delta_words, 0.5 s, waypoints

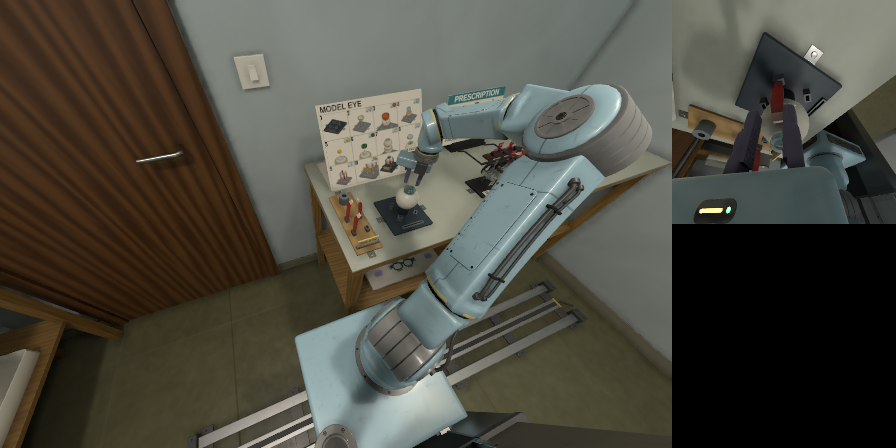R 264 484 571, -1 100 0, 90 1 -44, 26. Base. Camera 602, 0 78 63, 100 0 0

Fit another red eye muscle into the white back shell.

R left 37 up 39 near 18 tipaway 1 cw 11 open 12 B500500500
